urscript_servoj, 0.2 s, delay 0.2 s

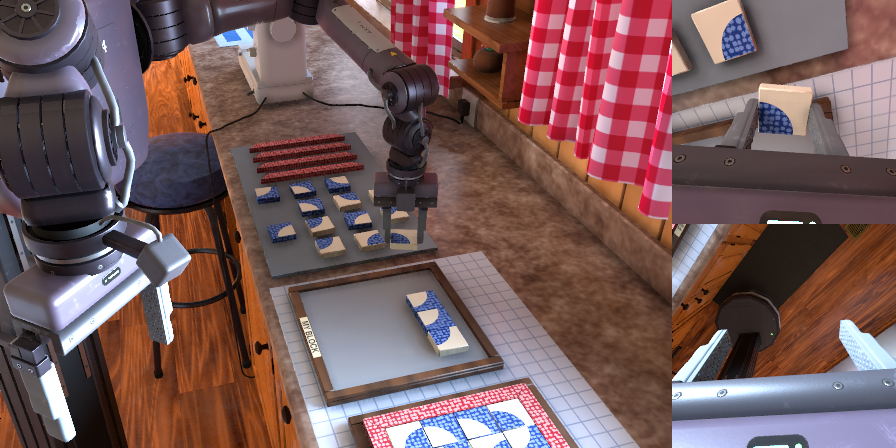R joints -21 140 24 101 -72 43 130, 468 -335 361, 0 0 -100, 0 -100 0, 110. L joints 93 66 -114 96 -68 -1 51, 453 379 73, 0 0 -100, 93 37 0, 49. Torso joints 903. Base. Camera 826 -625 762, -39 76 -53, 90 44 -2
servoj([-0.3749, 2.4487, 0.4261, 1.7707, -1.2504, 0.7528, 2.2610]) # right
rq_move(0) # right
servoj([1.6253, 1.1519, -1.9970, 1.6692, -1.1917, -0.0188, 0.8887]) # left
rq_move(142) # left
set_torso([0.903])
set_base([0.000, 0.000, 0.0000])

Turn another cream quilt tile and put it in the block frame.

servoj([-0.3731, 2.4468, 0.4260, 1.7732, -1.2507, 0.7520, 2.2617]) # right
servoj([1.5371, 0.9443, -1.9228, 1.5508, -1.1855, -0.0159, 1.2643]) # left
rq_move(156) # left
set_base([0.000, 0.000, -0.0002])
